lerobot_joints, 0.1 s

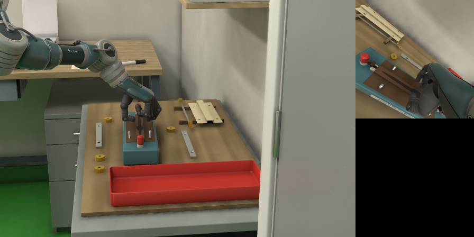R joints 33 61 -62 114 23 -58 64, 483 -221 76, 0 -1 -100, 100 -2 0, 17, tips 17 25 106, 17 69 107, 6 43 74, -10 40 66, -21 39 59. Torso joints 793. Base. Camera 415 -1785 623, 10 94 -32, 99 -11 0
{"j1.pos": 32.5, "j2.pos": 61.3, "j3.pos": -62.4, "j4.pos": 114.3, "j5.pos": 22.7, "j6.pos": -58.4, "j7.pos": 64.1, "grip.pos": 17, "thumb_x.pos": 16.8, "thumb_y.pos": 24.7, "thumb_z.pos": 106.3, "index_x.pos": 17.1, "index_y.pos": 69.2, "index_z.pos": 107.5, "middle_x.pos": 6.3, "middle_y.pos": 43.4, "middle_z.pos": 74.2, "ring_x.pos": -9.8, "ring_y.pos": 40.3, "ring_z.pos": 65.9, "little_x.pos": -21.3, "little_y.pos": 38.9, "little_z.pos": 59.2, "t1.pos": 792.8, "forward.pos": 0.0, "left.pos": 0.0, "turn_left.pos": 0.0}

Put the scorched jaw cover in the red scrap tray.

{"j1.pos": 31.8, "j2.pos": 61.3, "j3.pos": -62.5, "j4.pos": 114.2, "j5.pos": 22.3, "j6.pos": -58.0, "j7.pos": 64.5, "grip.pos": 17, "thumb_x.pos": 16.8, "thumb_y.pos": 24.6, "thumb_z.pos": 106.3, "index_x.pos": 17.1, "index_y.pos": 69.0, "index_z.pos": 107.4, "middle_x.pos": 6.3, "middle_y.pos": 43.4, "middle_z.pos": 74.3, "ring_x.pos": -9.9, "ring_y.pos": 40.5, "ring_z.pos": 65.4, "little_x.pos": -21.1, "little_y.pos": 39.0, "little_z.pos": 58.5, "t1.pos": 792.8, "forward.pos": 0.1, "left.pos": 0.0, "turn_left.pos": 0.0}
